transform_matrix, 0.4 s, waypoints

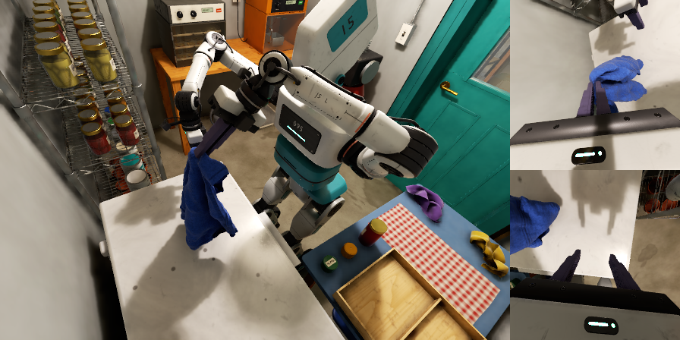R 468 -157 968, 1 21 -98, -21 -96 -20, 70. L 533 47 1239, 60 -19 -77, -78 7 -62, 6. Base. Camera 693 451 1646, -43 -52 -73, -82 56 9
right matrix: 0.978 -0.208 0.012 0.468 -0.206 -0.957 0.205 -0.157 -0.032 -0.203 -0.979 0.968; gripper: 0.070
left matrix: -0.175 -0.779 0.602 0.533 -0.979 0.071 -0.192 0.047 0.107 -0.623 -0.775 1.239; gripper: 0.006
base: 0.000 0.000 0.000

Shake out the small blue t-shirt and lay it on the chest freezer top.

right matrix: 0.978 -0.208 0.012 0.467 -0.206 -0.957 0.205 -0.157 -0.032 -0.203 -0.979 0.968
left matrix: -0.145 -0.672 0.727 0.552 -0.982 0.010 -0.186 0.064 0.118 -0.741 -0.661 1.320
